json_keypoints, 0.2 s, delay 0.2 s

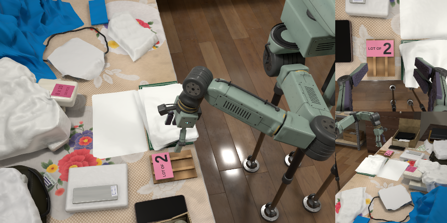R 631 179 126, 25 0 -97, 0 -100 0, 99. Camera 753 829 1053, -10 -63 -77, -99 15 0
{"arm": {"points": [601.3, 178.6, 242.3, 631.1, 237.9, 126.1, 631.5, 119.3, 126.1]}}

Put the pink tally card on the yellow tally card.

{"arm": {"points": [626.9, 219.7, 195.2, 660.5, 286.3, 80.3, 662.8, 154.1, 80.3]}}
